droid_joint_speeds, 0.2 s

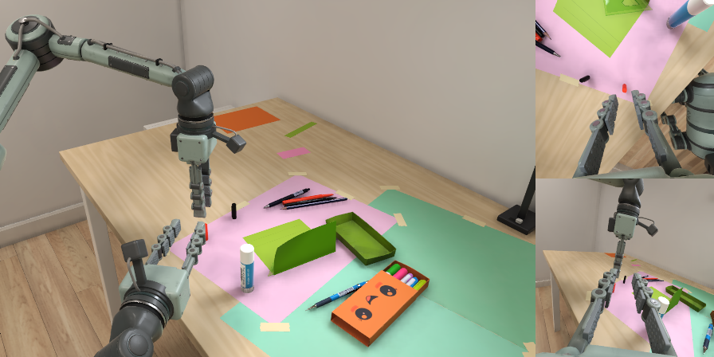R joints 75 15 -88 108 -152 4 -132, 413 298 135, 0 100 0, 100 0 0, 30. L joints 13 116 -11 113 115 -83 16, 394 453 91, 0 0 -100, 0 -100 0, 28. Torso joints 207. Camera 631 -272 589, -13 85 -51, 99 15 1

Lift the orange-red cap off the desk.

[0.00, 0.00, 0.00, 0.00, 0.00, 0.00, 0.00, 0.74, 0.00, -0.13, -0.23, 0.11, -0.21, 0.20, 0.06, 0.76, 0.000]
